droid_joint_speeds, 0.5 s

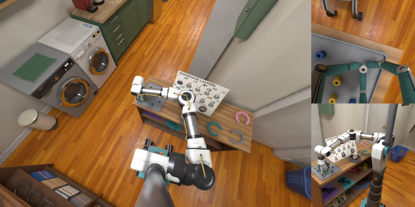R joints 92 -12 -102 78 92 -78 23, 501 257 29, 0 0 -100, 39 92 0, 14, tips 0 -14 199, 12 7 199, -11 6 199. Torso joints 371. Base. Camera 60 14 1014, 40 10 -91, 25 -97 0

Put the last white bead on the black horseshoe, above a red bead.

[0.30, 0.47, 0.16, 0.59, 0.20, -0.14, 0.09, 1.00, 0.000, 0.000, 0.000, 0.000, 0.000, 0.000, 0.000, 0.000, 0.000, -0.002, 0.000, 0.000, 0.000]
